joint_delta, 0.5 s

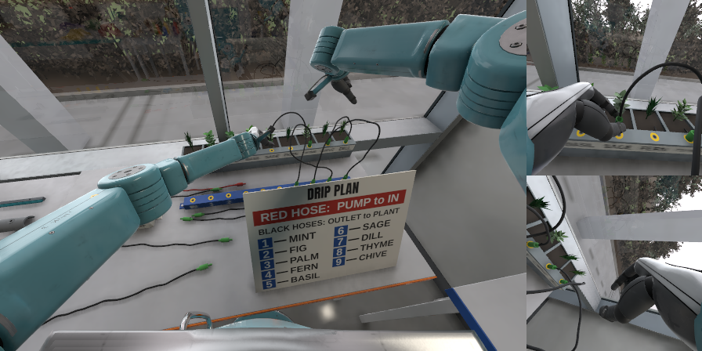R joints 112 12 -122 56 62 -73 36, 687 -266 322, 1 -71 -71, 100 1 0, 23, tips 15 20 124, 15 73 125, 7 44 74. L joints 69 3 -81 46 18 -32 119, 703 -25 127, 35 -65 -68, -88 -47 0, 1, tips 16 -34 124, 18 -56 125, 7 -45 63. Torso joints 353. Base. Head 0 50. Camera 130 0 605, 64 0 -77, 0 -100 0

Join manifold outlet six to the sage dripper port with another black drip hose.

R500499500500500500500499t500501500i499500500m500499500 L505455495409557536451499t505475490i502524488m500500500 B500500500
